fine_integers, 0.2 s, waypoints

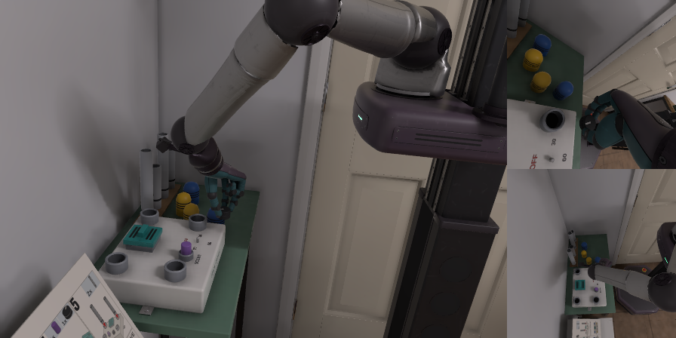R 422 5 122, -12 5 -99, -41 -91 0, 23, tips 14 28 124, 25 64 125, 6 66 125, -10 42 56, -22 42 51. Base. Camera 295 868 584, 7 -92 -38, -99 -10 8
42156,539,12167,-30394,6596,1973,2251,1408,2754,12389,2457,6425,12528,556,6585,12475,-999,4246,5603,-2185,4182,5091,0,0,0

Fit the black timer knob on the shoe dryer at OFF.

45057,5634,11913,-29361,9675,2001,798,1774,5508,11443,2199,5040,12072,536,5376,11992,-958,4134,5703,-2115,4104,5155,2,-38,7
